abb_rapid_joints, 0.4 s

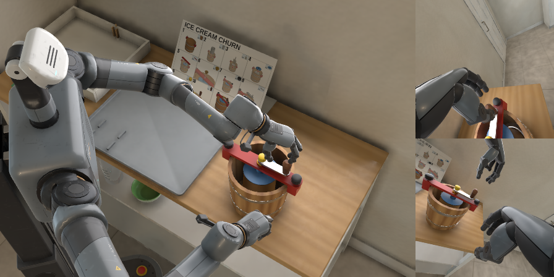R joints 75 97 -113 128 5 -14 88, 504 -226 297, 12 13 -98, 89 43 16, 39, tips 17 19 124, 26 75 125, 6 75 125, -13 40 67. L joints 55 22 -51 94 26 -81 53, 635 -54 370, 5 -2 -100, -97 23 -6, 41, tips 16 -18 124, 26 -75 125, 6 -75 125, -13 -40 66. Torso joints 844. Base. Camera 260 -834 1572, 12 59 -79, 97 -23 -2
T_ROB_R: MoveAbsJ [75.2,96.6,-112.8,127.6,4.8,-14.0,88.2], vmax, fine, tool0;
T_ROB_R: g_MoveTo 39.3;
T_ROB_R: Set_thumb [16.8,19.0,123.6];
T_ROB_R: Set_index [26.1,74.8,124.7];
T_ROB_R: Set_middle [5.6,74.8,124.8];
T_ROB_R: Set_ring [-13.1,40.3,66.9];
T_ROB_L: MoveAbsJ [55.2,21.6,-51.0,93.7,26.1,-80.9,53.3], vmax, fine, tool0;
T_ROB_L: g_MoveTo 40.6;
T_ROB_L: Set_thumb [16.3,-17.9,123.9];
T_ROB_L: Set_index [26.1,-74.8,124.5];
T_ROB_L: Set_middle [5.6,-75.2,124.8];
T_ROB_L: Set_ring [-13.1,-40.5,66.4];
Set_torso [843.6];
Set_base [0.0,0.0,0.0];

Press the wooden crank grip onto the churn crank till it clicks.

T_ROB_R: MoveAbsJ [75.0,96.7,-112.7,127.6,4.5,-14.0,88.3], vmax, fine, tool0;
T_ROB_R: Set_thumb [16.9,19.1,123.7];
T_ROB_R: Set_index [25.6,74.9,124.6];
T_ROB_R: Set_ring [-13.1,40.3,66.2];
T_ROB_L: MoveAbsJ [55.4,21.1,-51.1,94.2,26.1,-81.8,53.6], vmax, fine, tool0;
T_ROB_L: Set_thumb [16.4,-18.0,123.9];
T_ROB_L: Set_index [26.2,-74.7,124.5];
T_ROB_L: Set_ring [-13.2,-40.6,66.5];
